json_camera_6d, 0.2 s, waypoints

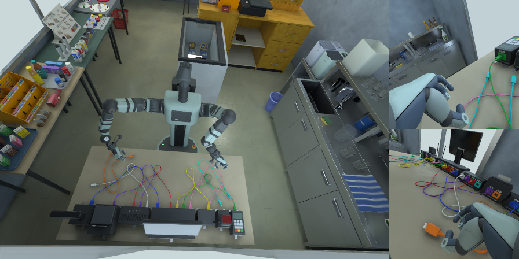R -528 206 1350, 36 38 85, 30 82 -50, 11, tips 14 23 90, 14 56 92, 5 36 62, -8 33 55. L 187 287 1288, -12 85 52, -99 -8 -9, 22, tips 14 -16 90, 14 -63 91, 6 -36 62, -8 -34 56. Base. Camera 1336, 12 -55 -83
{"right": {"position": [-0.528, 0.206, 1.350], "rotation": [0.882, -0.434, -0.182, 0.299, 0.815, -0.496], "gripper": 0.011, "thumb": [0.014, 0.023, 0.090], "index": [0.014, 0.056, 0.092], "middle": [0.005, 0.036, 0.062], "ring": [-0.008, 0.033, 0.055]}, "left": {"position": [0.187, 0.287, 1.288], "rotation": [0.032, 0.522, -0.852, -0.993, -0.083, -0.088], "gripper": 0.022, "thumb": [0.014, -0.016, 0.090], "index": [0.014, -0.063, 0.091], "middle": [0.006, -0.036, 0.062], "ring": [-0.008, -0.034, 0.056]}, "base": [0.000, 0.000, 0.000]}

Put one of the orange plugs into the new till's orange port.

{"right": {"position": [-0.527, 0.205, 1.352], "rotation": [0.872, -0.472, -0.132, 0.322, 0.754, -0.572], "gripper": 0.012, "thumb": [0.015, 0.022, 0.090], "index": [0.014, 0.057, 0.092], "middle": [0.005, 0.036, 0.063], "ring": [-0.008, 0.033, 0.055]}, "left": {"position": [0.187, 0.287, 1.288], "rotation": [0.032, 0.522, -0.853, -0.993, -0.083, -0.088], "gripper": 0.022, "thumb": [0.014, -0.016, 0.090], "index": [0.014, -0.064, 0.091], "middle": [0.006, -0.036, 0.062], "ring": [-0.008, -0.034, 0.056]}, "base": [0.000, 0.000, 0.000]}
